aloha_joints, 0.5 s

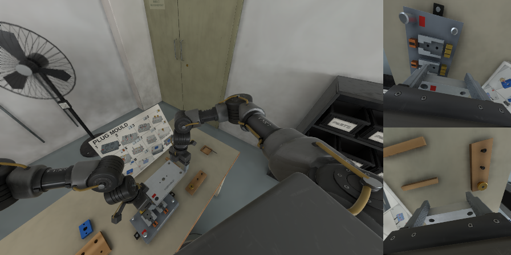R joints 77 26 -99 97 -69 -5 45, 478 -136 94, -8 18 -98, -91 -41 0, 88. L joints 79 14 -109 117 -65 -26 122, 392 57 93, 9 -18 -98, 91 41 1, 88. Torso joints 831. Base. Camera 125 -37 731, 64 -33 -69, -45 -89 0
[1.383, 0.248, -1.902, 2.040, -1.135, -0.454, 2.134, 0.80, 1.345, 0.448, -1.724, 1.688, -1.201, -0.089, 0.786, 0.80, 0.831, 0.000, 0.000, 0.000]

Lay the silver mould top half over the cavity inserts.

[1.355, 0.341, -1.945, 2.274, -1.149, -0.608, 2.250, 0.80, 1.310, 0.361, -1.723, 1.862, -1.190, -0.184, 1.010, 0.80, 0.831, 0.000, 0.000, 0.000]
